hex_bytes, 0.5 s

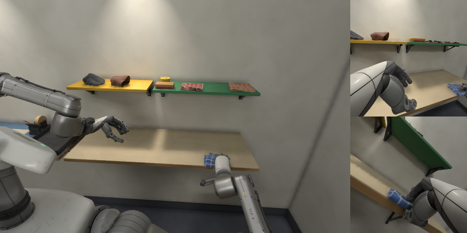R 228 615 731, 13 73 67, 14 -68 72, 12, tips 17 38 132, 24 63 133, 6 69 133, -11 68 131. L -222 409 678, 65 75 14, -6 24 -97, 41, tips 14 -22 134, 25 -80 135, 7 -80 135, -11 -80 131. Base. Camera 622, 1 42 91, 100 -2 0

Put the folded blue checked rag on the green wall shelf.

8058057E9800800800DED7FE7D880D80A8048078008038108017DB8007FE7FC80380080080098C800800800800800800800800800800800800800800800
